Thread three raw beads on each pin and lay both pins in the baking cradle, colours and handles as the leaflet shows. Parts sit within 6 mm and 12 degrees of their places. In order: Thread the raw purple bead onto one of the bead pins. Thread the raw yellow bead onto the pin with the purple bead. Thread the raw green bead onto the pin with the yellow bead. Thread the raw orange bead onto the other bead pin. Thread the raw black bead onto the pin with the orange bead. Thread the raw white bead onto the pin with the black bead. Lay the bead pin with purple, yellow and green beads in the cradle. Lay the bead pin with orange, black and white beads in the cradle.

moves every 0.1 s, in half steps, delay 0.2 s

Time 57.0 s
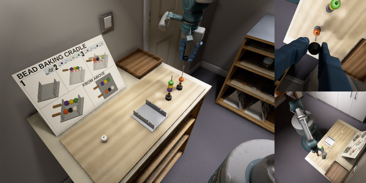C545 R554619422500600500412500548025e581507342

R500530492
R500524494
R501528496
R500540497
R501556499
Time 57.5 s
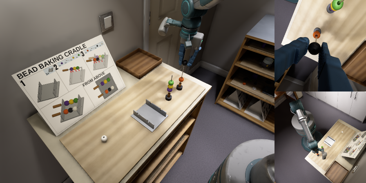C545 R554625421500600500412500548025e580509344

R501568499
R501562496
R500544497
R500524497
R500512497501500501513
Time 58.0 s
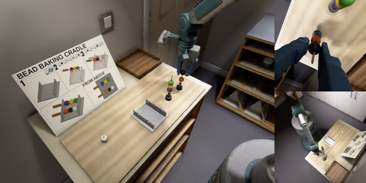C545 R554640421500600500412500548025e578514351

hold
hold
hold
hold
hold
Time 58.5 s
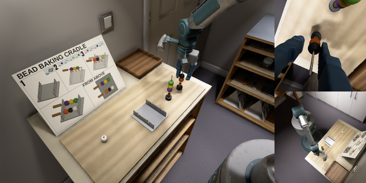C545 R554644421499600500412499548038e577516352

R499480499
R497458500
R496430496
R490414490
R473410476
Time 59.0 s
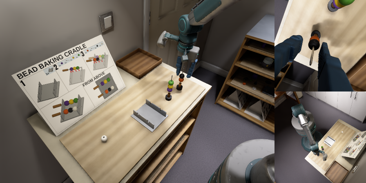C545 R554639421499600500412499548038e578514351

R457422458
R437448441499500499500
R426474433
R420496430
R422508428
